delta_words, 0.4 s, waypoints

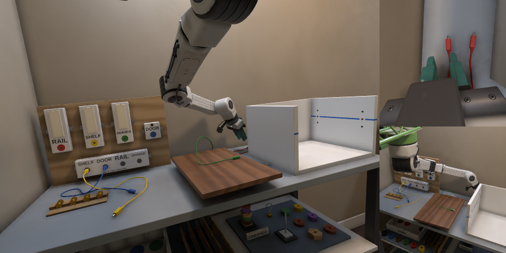R 269 231 996, 44 83 34, 48 11 -87, 26. Base. Camera 305, -1 14 99, 100 10 0

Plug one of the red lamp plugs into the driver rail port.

R right 36 down 9 away 11 tipaway 1 cw 3 tipright 1 B499500500
